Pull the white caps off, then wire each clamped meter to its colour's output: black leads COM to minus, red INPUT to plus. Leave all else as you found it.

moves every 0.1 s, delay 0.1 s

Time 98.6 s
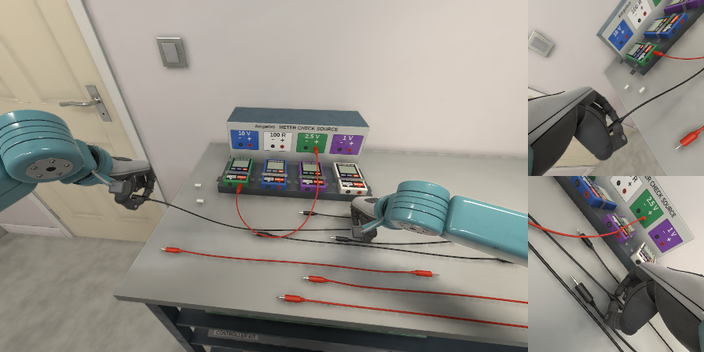C538 R563607334509600500500500600003t517534606i518561608m506544574e620558268 L435580336491600501489500401000t518464605i519444608m506455563e379559276 E506538

R500501500t500501500i501495500
R500502500t500497500i500499500
Rt501503497i501496497m500500499
Rt501509495i502491495m500500497
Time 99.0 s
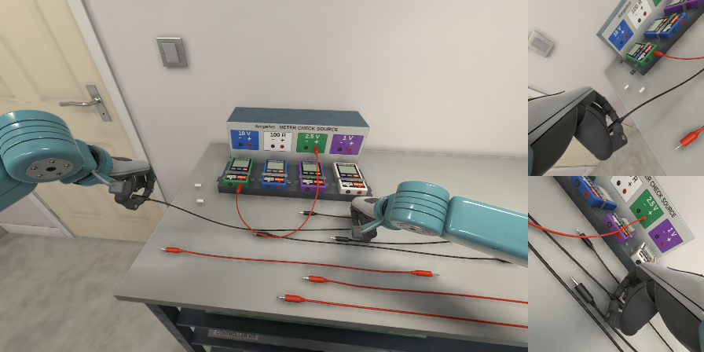C538 R563607334509600500500500600002t517533606i519558608m506544574e620558268 L435580336491600501489500401000t518464605i519444608m506455563e379559276 E506538

Rt502515492i503487492
Rm500500497
Ri502487493m500500497
Rt501513494m500500497
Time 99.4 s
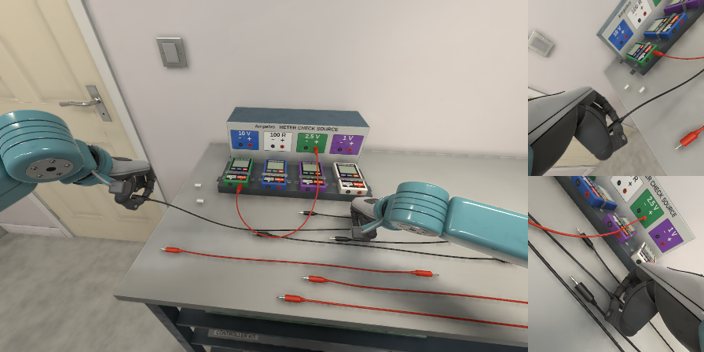C538 R563607334509600500500500600000t518536605i519556607m506544571e620558268 L435580336491600501489500401000t518464605i519444608m506455563e379559276 E506538

Rm500500497
Rm500500497
hold
Ri501487492m500500497
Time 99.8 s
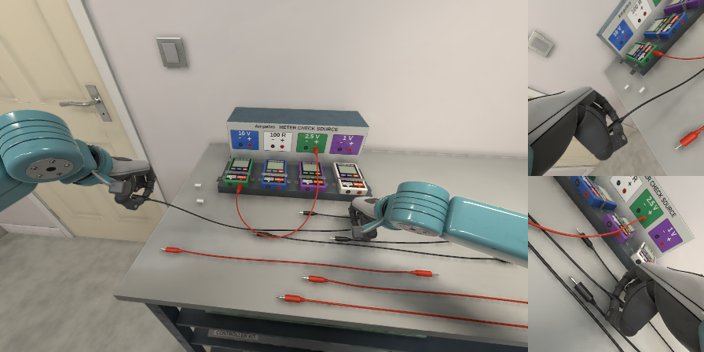C538 R563607334509600500501500600000t518536605i521556607m506544567e620558268 L435580336491600501489500401000t518464605i519444608m506455563e379559276 E506538

R500499500
R500483500m501500497
R500465500500499500500
R500457498500498500500 L501499499500501500500
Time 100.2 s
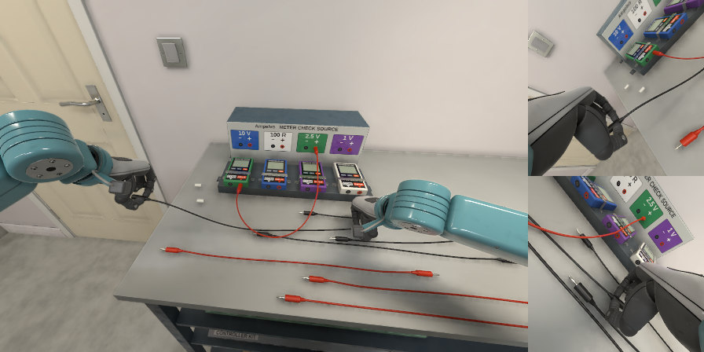C538 R563602334509600500500500600000t518536605i519556608m506544564e620555269 L435580336491600501489500401000t518464605i519444608m506455563e379559276 E506538

R500458497500496500500m500501499e504479500 L502498498500504499500
R500464493500491501500 L505497495500510499500
R500470489499486501500 L508495492499515499500
R500477484499480501500 L512493489499521499500t501489495
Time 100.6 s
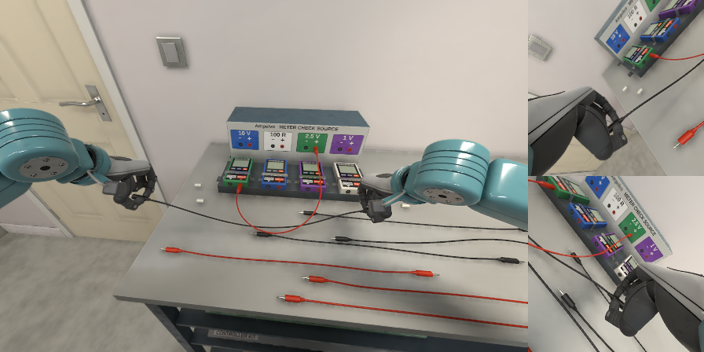C538 R563586332508600501490500600000t518536605i519556608m507545563e623547266 L437579334492600501479500402000t518464605i519444608m506455563e378558274 E506538

R501483481499475501500 L516491487498527499500
R501486479498472502500 L517490485498530499500
R501487478498472502500 L517490485498531498500
R500487478499471502500 L517490485498531498500e500496501
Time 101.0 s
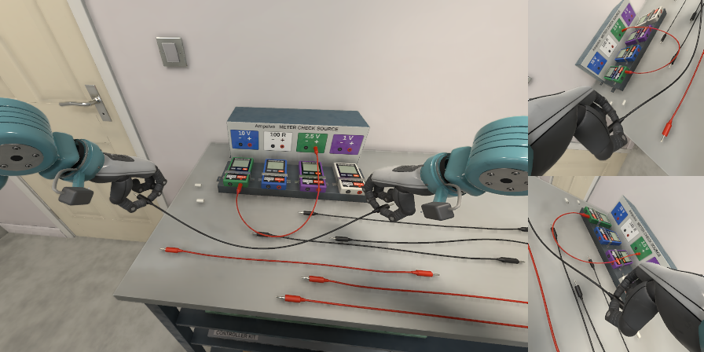C538 R563578324506600502455501589000t518536605i519556608m507545563e628545257 L443576329493600502443498418000t518464606i519444607m506455563e377557273 E506538

R500487478499471501500 L517490485498531498500e503498506
R500487478498471501500 L518489484499531498500
R500488478498471501500 L517490485498531499500
R501487478498470502500 L517490485498531499500
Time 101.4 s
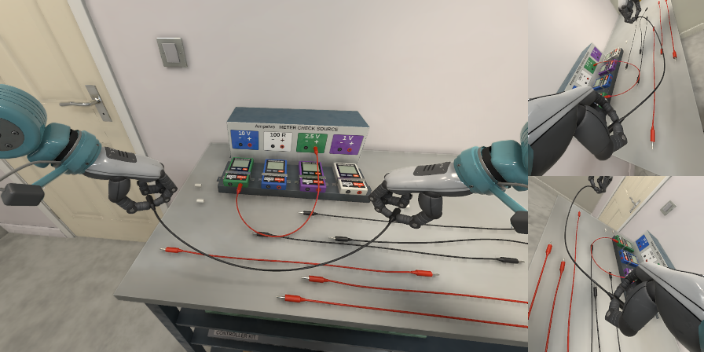C538 R562573314503600502423501563000t518536605i519556608m507545563e631544252 L451571322497600502413498451000t518464606i519444607m506455563e379557277 E506538

R501487478498470502500 L517490485498531499500
R500488479498472501500 L517490486498530498500
R500490480498474501500e498496504 L516491487498528499500
R500492485498480501500 L512494490499521499500
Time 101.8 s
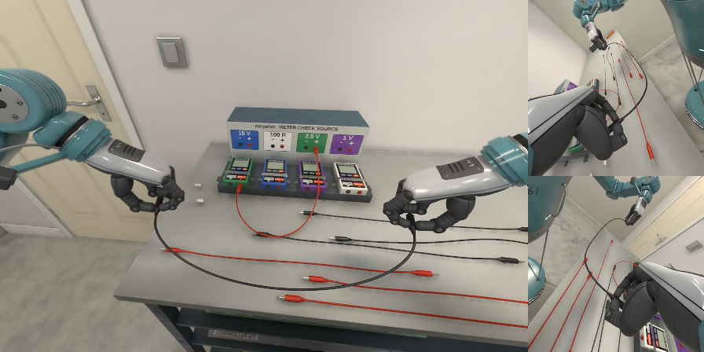C538 R562568305501600501404500526000t518536605i519556608m507545563e631544252 L458567316500600500400500494000t518464606i519445607m506455563e387559286 E506538

R500494491499488501500 L507496493499513499500
R500497496500494500500 L503498497499506500500
R500500499
hold
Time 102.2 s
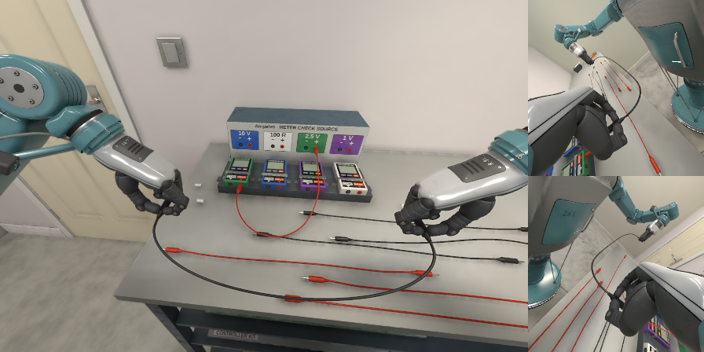C538 R563566302500600500401500510000t518536605i519556608m507545563e631543253 L461565313500600499401500511000t518464606i519445607m506455563e390559289 E506538

hold
hold
R500500500
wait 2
B504500500
Rt500512493i503486491 B514502500
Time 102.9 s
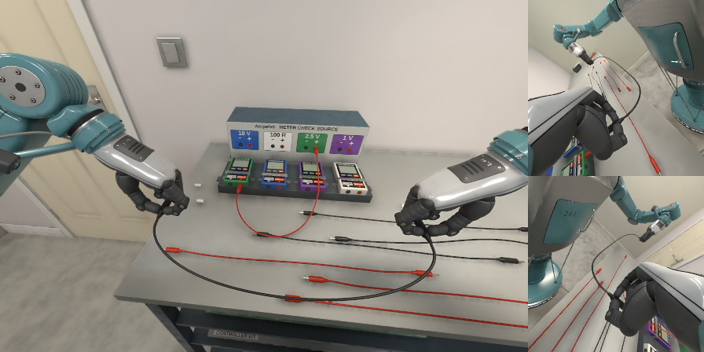C538 R562566302500600500401500510000t518536605i519556608m507545563e631543253 L461565314500600499401500511000t518464606i519445607m506455563e390559289 E506538

B529504500
R500501503499500500500 B543505500
B551506500
B553506500
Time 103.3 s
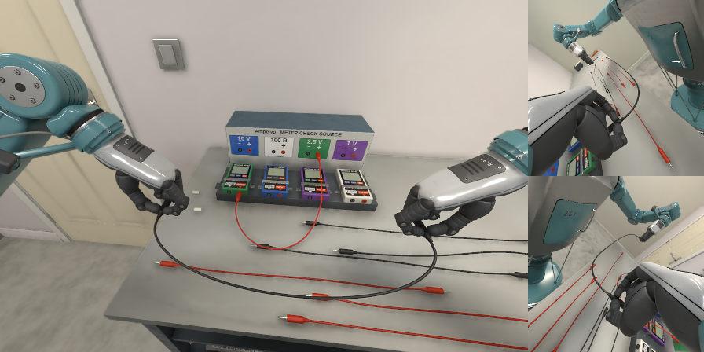C538 R563566302500600500401500510000t516537605i519556608m507545563e631543256 L461565313500600499401500511000t518464606i519445607m506455563e390559292 E506538

B549505500
B539504500
B525503500
hold
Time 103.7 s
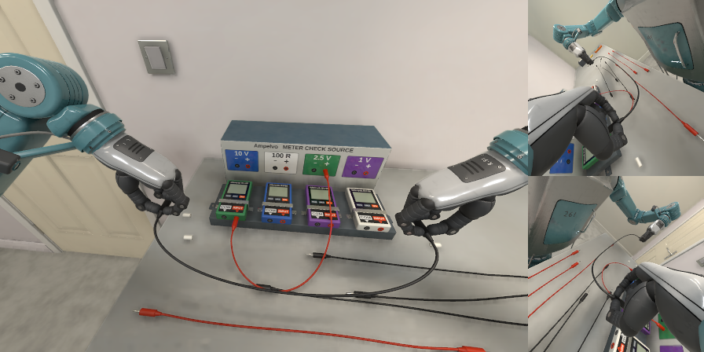C538 R563566301500600499401500510000t516537605i519556608m507545563e630543253 L461566313500600499401500511000t518464606i519445607m506455563e390559289 E506538

R499499497
hold
hold
hold
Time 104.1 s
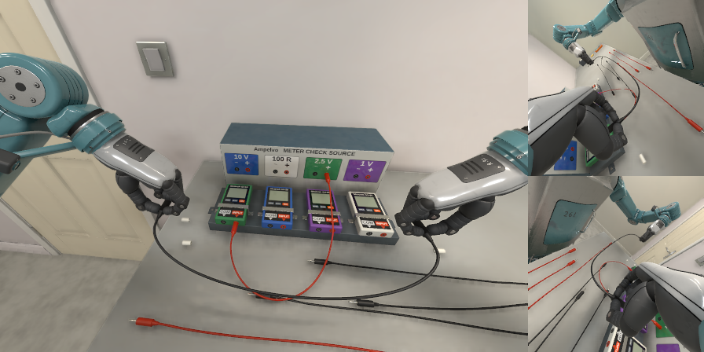C538 R562566302500600500401500510000t516537605i519556608m507545563e630543253 L461565313500600499401500511000t518464606i519445607m506455563e390559289 E506538

hold
hold
hold
hold
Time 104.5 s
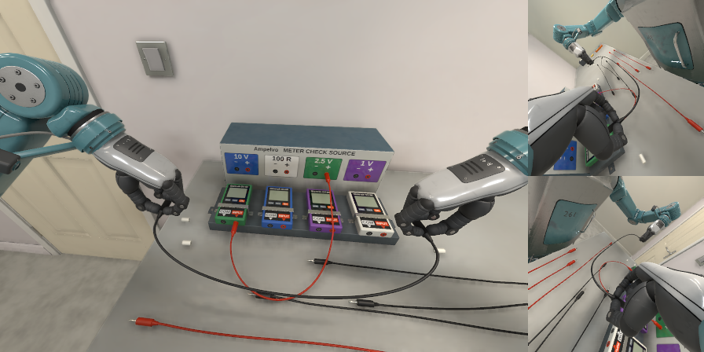C538 R562566302500600500401500510000t516537605i519556608m507545563e630543253 L461565313500600499401500511000t518464606i519445607m506455563e390559289 E506538

hold
hold
hold
hold
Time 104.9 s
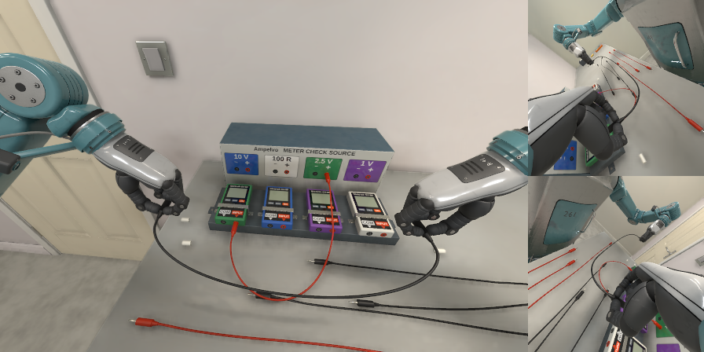C538 R562566302500600500401500510000t516537605i519556608m507545563e631543253 L461565313500600499401500511000t518464606i519445607m506455563e390559289 E506538

hold
hold
hold
hold
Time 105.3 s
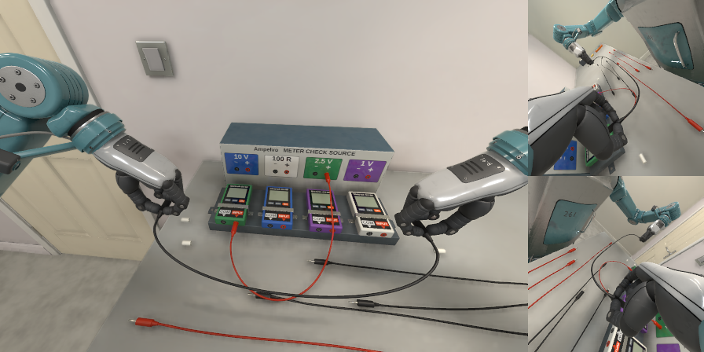C538 R562566302500600500401500510000t516537605i519556608m507545563e631543253 L461565313500600499401500511000t518464606i519445607m506455563e390559289 E506538

hold
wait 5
R484507518500503490500t502511495i503486490 L508513502498500492500
R469515536500505480500 L515526504497501485500t502489495i503514489
R461518546499506476500 L517534507496501482500
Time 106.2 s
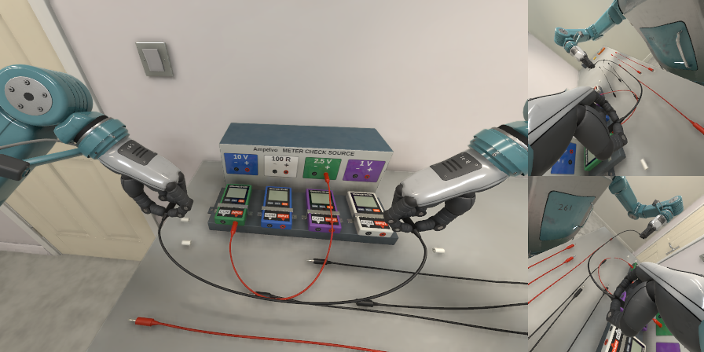C538 R557569309513599499402513514000t516537605i519556608m507545563e624542265 L464571314510599497401510511000t518464606i519445607m506455563e389564286 E506538

R463517547500506477500 L517532506496501483500
R467515547501505481500 L518529505497501486500
R470514549501503486500e446489539 L517528505498500489500
R475514550501502491500 L515527506499500493500
